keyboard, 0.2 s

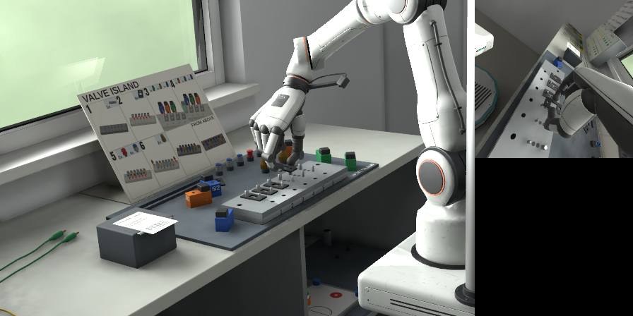R 68 590 1814, -3 100 1, -67 -1 -74, 10, tips 25 44 154, 25 87 156, 9 64 89, -14 61 80, -31 59 73. Base. Camera 656, -2 29 96, 100 8 0

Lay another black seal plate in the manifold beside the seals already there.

> d1 f5 s1 q3 x10
